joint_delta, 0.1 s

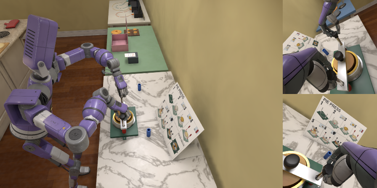R joints 103 43 -83 120 50 -89 82, 495 -105 1029, -1 1 -100, 99 -11 -1, 29, tips 15 25 124, 21 69 125, 4 69 125, -13 65 121. L joints 107 52 -86 106 94 -55 -11, 493 103 1029, 0 1 -100, -45 89 1, 28, tips 15 -26 124, 21 -69 126, 4 -70 125, -13 -63 122. Torso joints 469. Base. Camera 534 -916 1920, 8 75 -66, 99 -11 -1

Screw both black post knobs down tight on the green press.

R521413477447512337737498t501500500i500501500m500501500r500500500 L476452538382670397162499t500501500i500499500m500499500r500500500 B500500500
